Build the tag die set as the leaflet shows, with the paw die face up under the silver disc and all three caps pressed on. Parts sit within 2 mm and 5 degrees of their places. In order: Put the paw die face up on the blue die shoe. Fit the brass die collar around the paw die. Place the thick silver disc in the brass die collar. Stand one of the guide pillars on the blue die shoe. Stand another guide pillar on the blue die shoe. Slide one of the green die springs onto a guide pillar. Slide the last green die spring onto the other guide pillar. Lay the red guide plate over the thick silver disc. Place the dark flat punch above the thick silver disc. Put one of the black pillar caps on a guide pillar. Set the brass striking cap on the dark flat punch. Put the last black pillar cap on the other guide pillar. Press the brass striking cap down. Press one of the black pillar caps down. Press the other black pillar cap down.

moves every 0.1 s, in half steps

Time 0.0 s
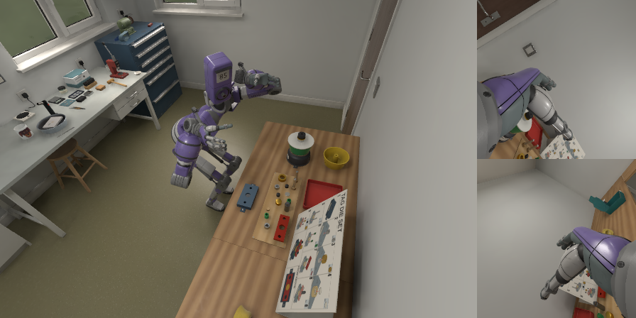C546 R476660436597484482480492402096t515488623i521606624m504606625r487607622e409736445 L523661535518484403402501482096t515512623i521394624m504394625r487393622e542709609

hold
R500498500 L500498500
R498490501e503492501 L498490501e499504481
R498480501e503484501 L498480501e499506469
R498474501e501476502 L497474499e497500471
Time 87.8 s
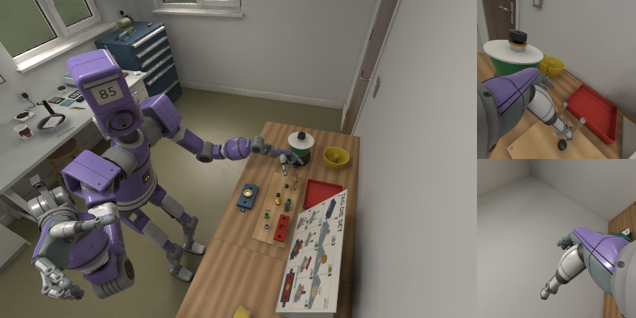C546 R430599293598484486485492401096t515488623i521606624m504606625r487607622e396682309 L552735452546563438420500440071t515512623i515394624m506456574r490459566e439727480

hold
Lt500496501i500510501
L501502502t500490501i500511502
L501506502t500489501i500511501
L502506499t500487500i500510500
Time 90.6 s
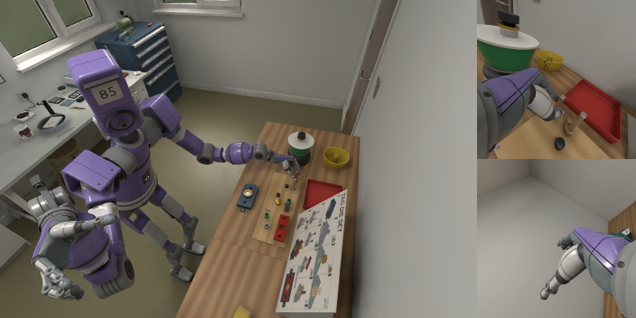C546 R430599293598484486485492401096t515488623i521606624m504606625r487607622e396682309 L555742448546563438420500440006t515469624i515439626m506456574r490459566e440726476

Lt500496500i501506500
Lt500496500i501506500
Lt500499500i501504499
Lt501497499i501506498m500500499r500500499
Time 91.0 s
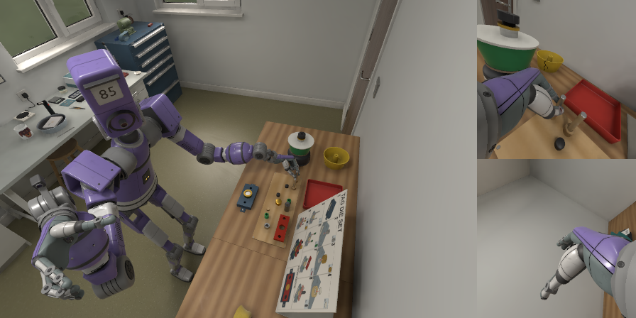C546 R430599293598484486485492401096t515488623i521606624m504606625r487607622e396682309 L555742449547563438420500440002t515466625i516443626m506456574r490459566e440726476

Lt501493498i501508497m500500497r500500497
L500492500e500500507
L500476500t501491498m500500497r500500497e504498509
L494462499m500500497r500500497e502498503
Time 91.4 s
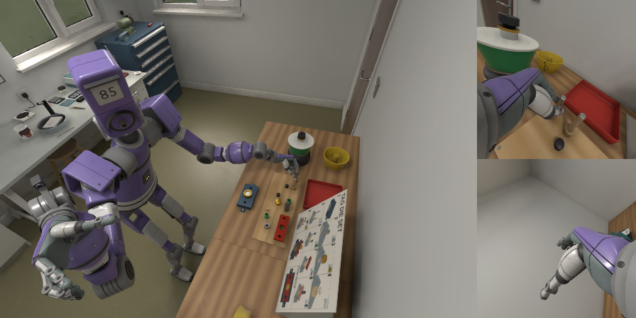C546 R430599293598484486485492401096t515488623i521606624m504606625r487607622e396682309 L555740449547563438420500440001t515466624i516444626m506456571r490459563e440726478

L483456492t501492498m500500497e494502499
L461462481i501508498m500500497r500500497e478514496
L430474465e454528490
L411484454m500500497r500499498e436534488
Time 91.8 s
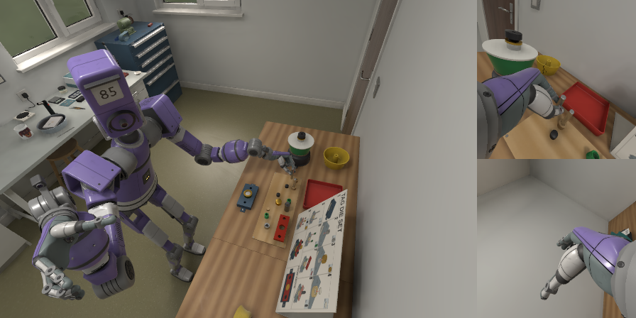C546 R430599293598484486485492401096t515488623i521606624m504606625r487607622e396682309 L546733444547563438420500440001t515466625i516443626m506456568r490459559e435729476

L405490453e436528505
L402492451e440524521
L403494452m500500498r500499499e445518522
L404496451e447516519
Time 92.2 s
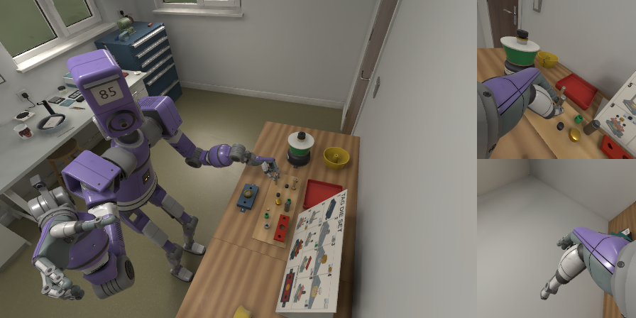C546 R430599293598484487485492401096t515488623i521606624m504606625r487607622e396682309 L526730434547563438421500439001t515466625i516444626m506456565r490458558e422735479

L402494448e450512515
L400496449e445512504
L402496451e451508506
L405504453e454508507
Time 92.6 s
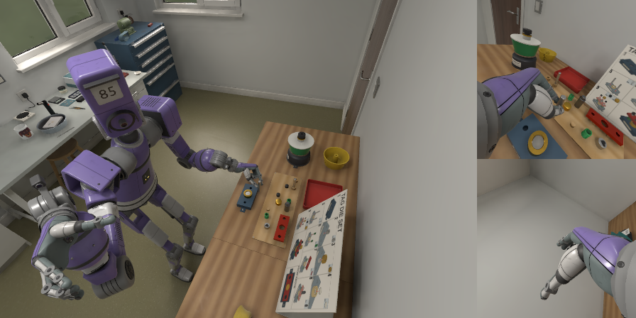C546 R430598293598484486485492401096t515488623i521606624m504606625r487607622e396682309 L504729424547563438421500439001t515466625i516444626m506456564r490458558e411737480

L408516453e457506515
L423526460e458502514
L457532479e468500510
L481530489e477500506
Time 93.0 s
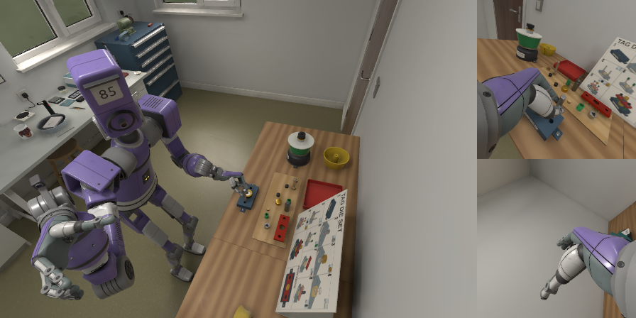C546 R430598293598484486485492401096t515488623i521606624m504606625r487607622e396682309 L489734416547563438421500439001t515466625i516444626m506456564r490458558e402738482

L495518496
hold
hold
hold
hold
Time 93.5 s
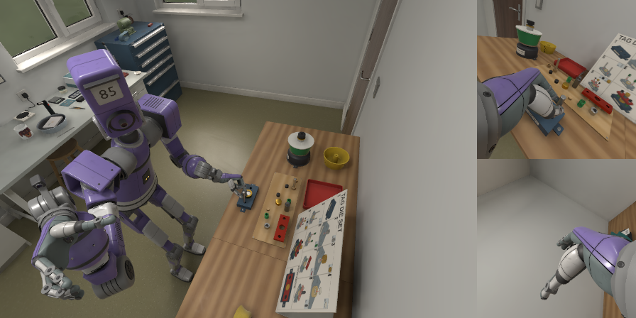C546 R430599293598484486485492401096t515488623i521606624m504606625r487607622e396682309 L488736416547563438420500440001t515466625i516444626m506456564r490458558e401738483

L503506501
L504512502
L504514502
L501514502
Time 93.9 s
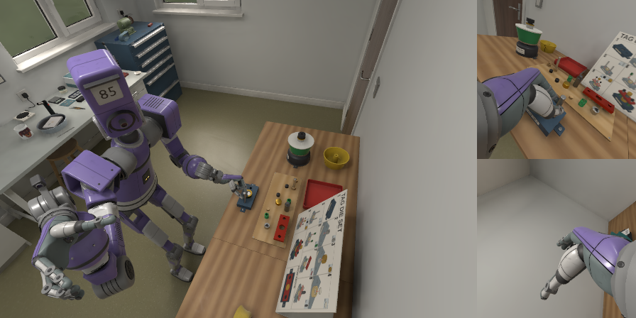C546 R430599293598484486485492401096t515488623i521606624m504606625r487607622e396682309 L489739416547563438420500440001t515466625i516444626m506456564r490458558e400738483

hold
hold
L500500500
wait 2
L500506500
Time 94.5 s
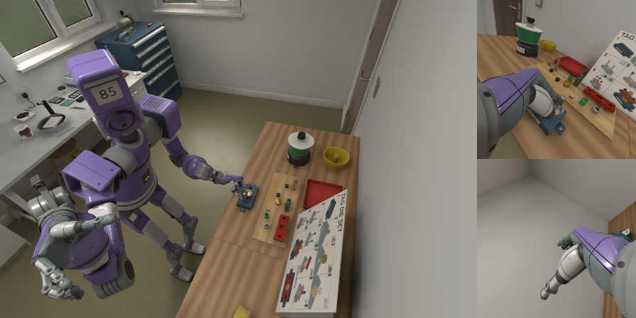C546 R430599293598484486485492401096t515488623i521606624m504606625r487607622e396682309 L489740416547563438420500440001t515466625i516444626m506456564r490458558e400738484

L500512500
L500512500
L500510500
L500506500
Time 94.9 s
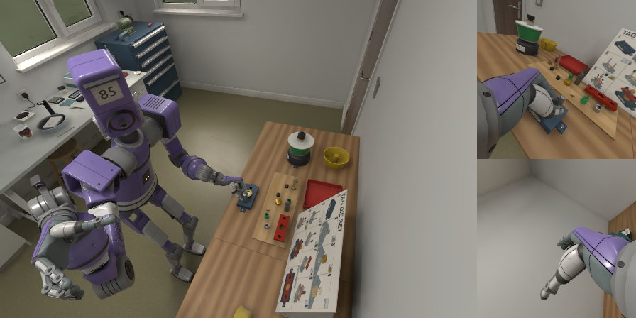C546 R430599293598484486485492401096t515488623i521606624m504606625r487607622e396682309 L489742416547563438420500440001t515466625i516444626m506456564r490458558e399738484

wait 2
L500502500t501496499i501504499
Lt501500500i500501500
L500502500t500501500i500499500
Lt500502500i500498500
Lt500502500
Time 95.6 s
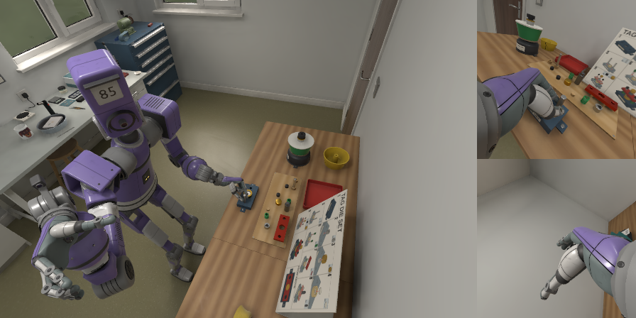C546 R430599293598484486485492401096t515488623i521606624m504606625r487607622e396682309 L489742416547563438420500440004t515468625i516442626m506456564r490458558e399738484

Lt500503500i500497500
Lt500506500i499492499m500501503r500501503
Lt500503500i499493499m500501505r500501505
Lt500501500m500500504r500502506
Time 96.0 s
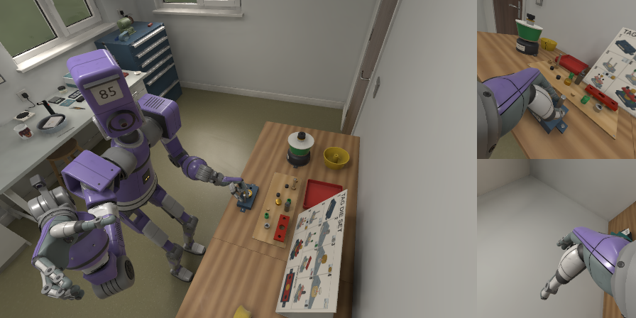C546 R430599293598484486485492401096t515488623i521606624m504606625r487607622e396682309 L489743416547563438420500440011t515473625i516436626m506457567r490459560e399738484

L499496503m500500502r500501505
L492482513m500500502
L486466526m500500502r500500502e501494526
L500448543499502498500m500500502e516490542
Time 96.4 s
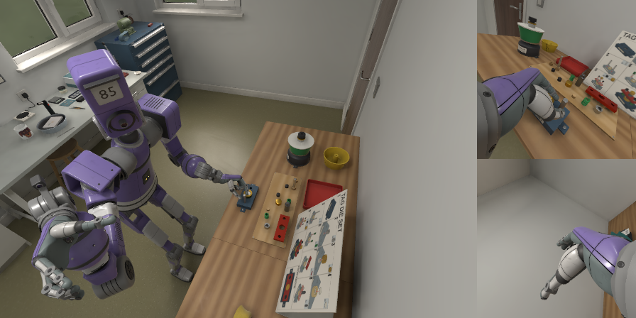C546 R430599292598484486485492401096t515488623i521606624m504606625r487607622e396682309 L487739419547563438420500440011t515472625i515434625m506457570r490460565e398737487

L522442555498506497500m500500502e532486551
L556456554496506498500m500500502e552482549
L582478543497506499500m500500502
L597498533499506498500m500500502
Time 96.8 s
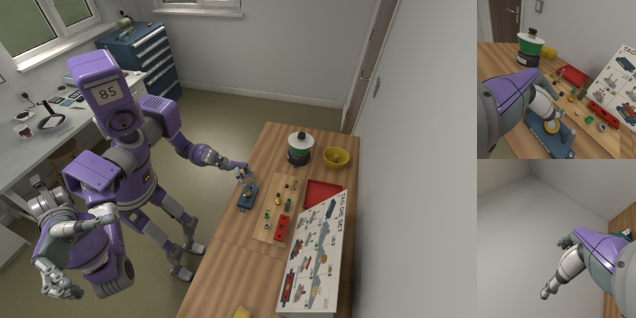C546 R430598293598484487485492401096t515488623i521606624m504606625r487607622e396682309 L498730430545561435418499443011t515472625i515434625m506457572r490460566e409733496

L603508527498504497500
L603510524498504497500e564478512
L603512524499504498500m500499501e567474510
L606512525497504499500e567472506
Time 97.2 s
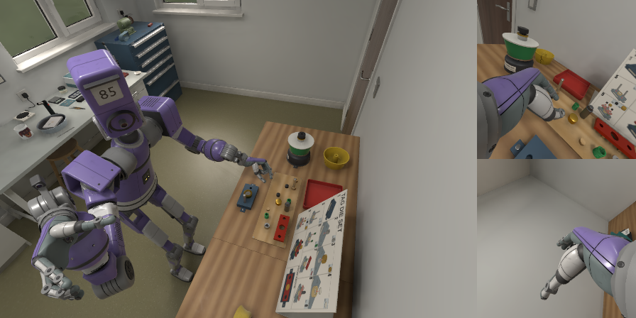C546 R430599293598484486485492401096t515488623i521606624m504606625r487607622e396682309 L520731435543560432416500446011t515472625i515434625m507457574r490460566e423729499

L605512523496504498500
L599512522498504497500
L591512521499504498500
L574510517
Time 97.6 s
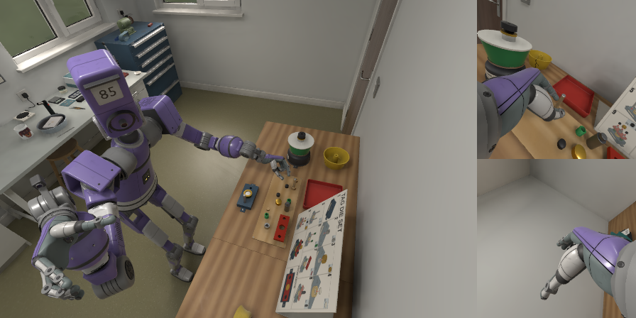C546 R430599293598484486485492401096t515488623i521606624m504606625r487607622e396682309 L542734440541557429414500449012t515472625i515434625m507456574r490460566e436722498

L548508511500502500500
L522506504
hold
hold
